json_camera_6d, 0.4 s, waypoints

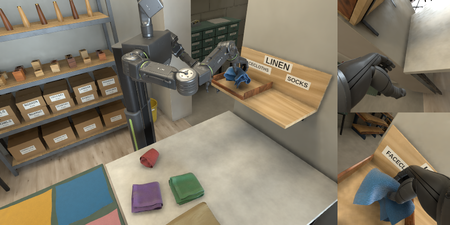R 388 -227 1125, 19 75 63, 86 -44 27, 16, tips 11 27 104, 17 56 105, 3 56 105, -11 53 103, -24 52 92. L 315 -152 1455, 20 83 53, -88 -9 46, 60, tips 13 -3 104, 18 -76 105, 3 -75 105, -11 -76 102, -23 -77 91. Base. Camera 907, -8 -81 -58
{"right": {"position": [0.388, -0.227, 1.125], "rotation": [-0.481, -0.491, 0.726, 0.857, -0.438, 0.271], "gripper": 0.016, "thumb": [0.011, 0.027, 0.104], "index": [0.017, 0.056, 0.105], "middle": [0.003, 0.056, 0.105], "ring": [-0.011, 0.053, 0.103], "little": [-0.024, 0.052, 0.092]}, "left": {"position": [0.315, -0.152, 1.455], "rotation": [-0.427, 0.557, -0.712, -0.883, -0.086, 0.462], "gripper": 0.060, "thumb": [0.013, -0.003, 0.104], "index": [0.018, -0.076, 0.105], "middle": [0.003, -0.075, 0.105], "ring": [-0.011, -0.076, 0.102], "little": [-0.023, -0.077, 0.091]}, "base": [0.000, 0.000, 0.000]}

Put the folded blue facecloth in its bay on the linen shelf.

{"right": {"position": [0.405, -0.209, 1.150], "rotation": [-0.484, -0.481, 0.731, 0.858, -0.424, 0.289], "gripper": 0.001, "thumb": [0.014, 0.043, 0.098], "index": [0.017, 0.047, 0.103], "middle": [0.003, 0.050, 0.103], "ring": [-0.011, 0.051, 0.103], "little": [-0.023, 0.053, 0.092]}, "left": {"position": [0.315, -0.152, 1.455], "rotation": [-0.433, 0.555, -0.710, -0.879, -0.088, 0.468], "gripper": 0.059, "thumb": [0.013, -0.004, 0.104], "index": [0.018, -0.075, 0.105], "middle": [0.003, -0.075, 0.105], "ring": [-0.011, -0.075, 0.102], "little": [-0.023, -0.077, 0.091]}, "base": [0.000, 0.000, 0.000]}
